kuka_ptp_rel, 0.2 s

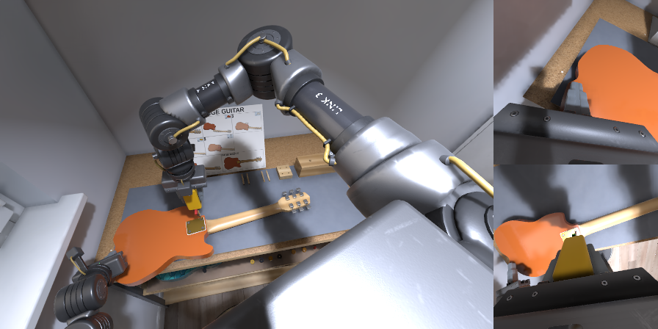R joints 99 6 -112 98 -69 5 21, 488 -54 220, 1 -1 -100, -33 -95 0, 42. L joints -7 5 -7 114 3 -62 4, 506 238 75, 71 -3 -70, -4 -100 0, 0. Torso joints 854. Base. Camera 117 -39 747, 58 -32 -75, -49 -87 0

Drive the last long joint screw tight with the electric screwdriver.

R: GRIP(31.7)
